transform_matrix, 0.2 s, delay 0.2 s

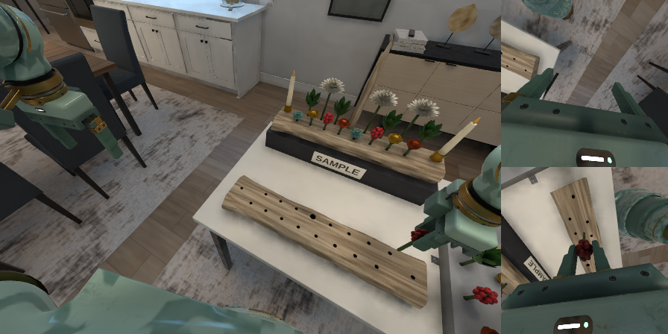R 347 -278 212, 0 0 -100, -94 34 0, 28. L 327 424 309, 0 0 -100, 0 100 0, 110. Base. Head 15 50. Camera 121 20 599, 62 16 -76, 25 -97 0
right matrix: -0.342 -0.940 -0.002 0.347 -0.940 0.342 0.000 -0.278 0.001 0.002 -1.000 0.212; gripper: 0.028
left matrix: -1.000 -0.001 -0.002 0.327 -0.001 1.000 -0.003 0.424 0.002 -0.003 -1.000 0.309; gripper: 0.110
base: 0.000 0.000 0.000
head: 0.254 0.870

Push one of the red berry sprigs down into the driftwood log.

right matrix: -0.342 -0.940 -0.001 0.346 -0.940 0.342 0.001 -0.279 0.000 0.002 -1.000 0.212; gripper: 0.024
left matrix: -1.000 -0.001 -0.002 0.326 -0.001 1.000 -0.002 0.424 0.002 -0.002 -1.000 0.309
base: -0.004 0.058 0.061
